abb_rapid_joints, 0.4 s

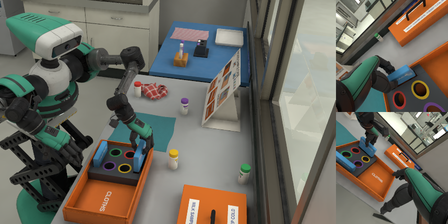R joints 105 95 -63 118 103 -78 2, 439 -353 235, 1 1 -100, 91 41 1, 96, tips 15 -12 123, 21 106 124, 4 106 125, -13 107 122, -28 104 102. L joints 118 6 -100 81 73 -85 93, 573 -71 121, -4 -2 -100, -96 -29 5, 16, tips 15 -28 124, 23 -59 125, 6 -59 125, -10 -43 56, -22 -42 51. Torso joints 175. Base. Camera 1121 -993 1014, -36 75 -55, 89 45 4
T_ROB_R: MoveAbsJ [104.6,94.6,-62.9,117.6,103.4,-78.2,1.8], vmax, fine, tool0;
T_ROB_R: g_MoveTo 96.0;
T_ROB_R: Set_thumb [15.0,-12.0,123.1];
T_ROB_R: Set_index [21.1,105.7,124.2];
T_ROB_R: Set_middle [4.0,106.3,125.3];
T_ROB_R: Set_ring [-12.5,106.7,121.6];
T_ROB_R: Set_little [-28.1,104.4,102.2];
T_ROB_L: MoveAbsJ [118.5,6.0,-99.8,81.3,72.7,-85.2,93.4], vmax, fine, tool0;
T_ROB_L: g_MoveTo 16.2;
T_ROB_L: Set_thumb [14.9,-27.8,124.1];
T_ROB_L: Set_index [23.5,-58.8,125.1];
T_ROB_L: Set_middle [6.2,-59.4,125.1];
T_ROB_L: Set_ring [-9.8,-43.1,56.1];
T_ROB_L: Set_little [-21.9,-42.2,50.9];
Set_torso [174.9];
Set_base [0.0,0.0,0.0];

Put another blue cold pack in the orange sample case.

T_ROB_R: MoveAbsJ [104.7,94.6,-62.8,117.6,103.5,-78.3,1.8], vmax, fine, tool0;
T_ROB_L: MoveAbsJ [117.5,6.0,-99.9,81.3,72.4,-85.0,93.5], vmax, fine, tool0;
T_ROB_L: g_MoveTo 1.6;
T_ROB_L: Set_thumb [17.9,-55.8,114.2];
T_ROB_L: Set_index [20.6,-43.5,119.2];
T_ROB_L: Set_middle [5.5,-48.1,119.7];
T_ROB_L: Set_ring [-10.0,-43.0,56.0];
T_ROB_L: Set_little [-21.4,-41.8,51.2];
Set_base [0.1,0.2,0.0];
